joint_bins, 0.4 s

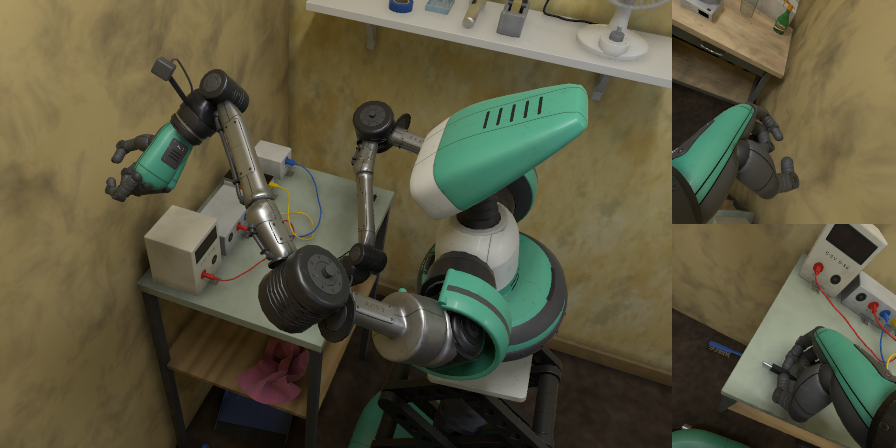R joints 103 21 -115 131 -141 80 -54, 355 39 806, -3 16 -99, 100 -2 -3, 0, tips 18 37 105, 19 57 107, 6 44 64, -9 41 58, -22 41 52. L joints 142 34 -99 79 -114 106 -11, 625 260 1294, 88 7 -46, 27 -88 39, 14, tips 17 -27 107, 17 -67 108, 6 -44 74, -10 -40 66, -22 -39 60. Torso joints 201. Base. Camera 69 861 1901, 21 -70 -68, -94 -34 6

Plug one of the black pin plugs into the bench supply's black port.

122 127 149 112 155 152 159 0 127 124 130 128 130 130 128 128 127 127 129 127 128 128 128 128 128 128 128 128 128 128 37 128 128 128 128 128 128 128 128 128 128 128 128 128 128 128 128 128 128 128
